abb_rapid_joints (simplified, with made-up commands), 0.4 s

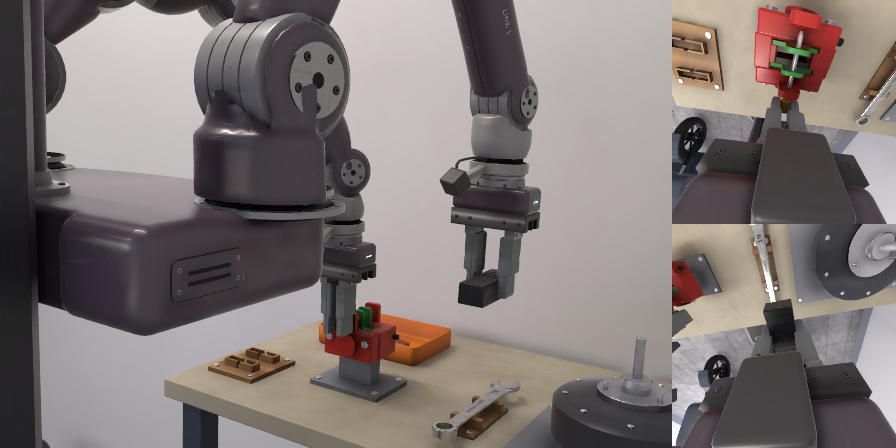R joints 10 18 38 96 1 28 -11, 413 -251 212, 1 1 -100, 1 -100 -1, 31. L joints -29 39 43 70 1 27 29, 427 -18 109, 1 -1 -100, 0 -100 1, 12. Torso joints 820. Base. Camera -443 -603 427, 81 56 -16, 57 -82 4
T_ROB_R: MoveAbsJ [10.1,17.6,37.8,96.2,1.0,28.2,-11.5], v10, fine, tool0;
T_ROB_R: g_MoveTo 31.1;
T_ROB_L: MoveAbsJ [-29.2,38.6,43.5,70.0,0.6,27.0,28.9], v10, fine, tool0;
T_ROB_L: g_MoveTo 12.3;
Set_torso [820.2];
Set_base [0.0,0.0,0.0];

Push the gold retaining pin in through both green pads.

T_ROB_R: MoveAbsJ [10.0,17.8,37.8,95.9,1.0,28.3,-11.4], v10, fine, tool0;
T_ROB_R: g_MoveTo 0.1;
T_ROB_L: MoveAbsJ [-28.5,40.5,41.9,67.7,-1.0,28.1,30.0], v40, fine, tool0;
T_ROB_L: g_MoveTo 0.0;
Set_base [-0.1,0.0,0.0];
